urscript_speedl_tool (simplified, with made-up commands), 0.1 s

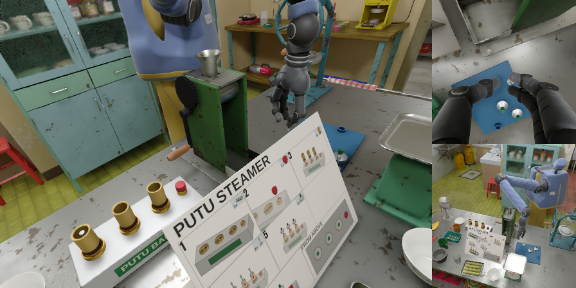R 188 388 637, -7 100 4, -35 -7 94, 16, tips 0 -20 177, 15 19 178, -15 19 178. Base. Camera 529, -6 59 80, 99 11 0

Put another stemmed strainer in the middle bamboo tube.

speedl(in_tool([-0.154, 0.088, 0.092, 0.00, 0.00, -0.03]), a=5)
rq_move(227)
set_thumb([0.000, 0.000, 0.000])
set_index([0.000, 0.000, 0.000])
set_middle([0.000, 0.000, 0.000])
set_base([0.000, 0.000, 0.00])
